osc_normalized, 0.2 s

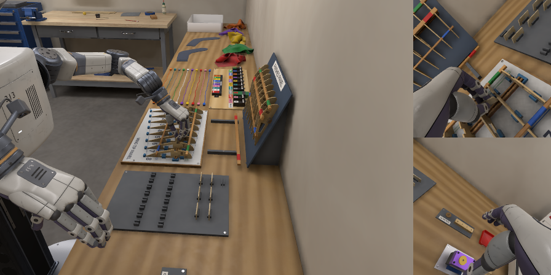R 450 -396 263, 0 -1 -100, 100 0 0, 96, tips 15 -12 123, 21 106 124, 4 106 125, -13 107 122, -28 104 102. L 523 224 52, 6 -5 -100, -95 29 -7, 0, tips 15 -40 124, 24 -53 126, 6 -54 125, -10 -43 56, -22 -41 51. Base. Camera 691 -707 646, -6 84 -54, 100 7 1

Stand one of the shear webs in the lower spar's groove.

[0.000, 0.000, 0.000, 0.000, 0.000, 0.000, -1.00, 0.000, 0.000, 0.000, 0.000, 0.000, 0.000, 0.000, 0.000, 0.000, 0.000, 0.000, 0.000, 0.000, 0.000, 0.000, 0.001, 0.001, -0.025, 0.000, -0.001, 0.107, 1.00, 0.000, 0.000, 0.000, 0.000, 0.000, 0.000, 0.000, 0.000, 0.000, 0.000, 0.000, 0.000, 0.000, 0.000, 0.000, 0.000, 0.000, 0.000]
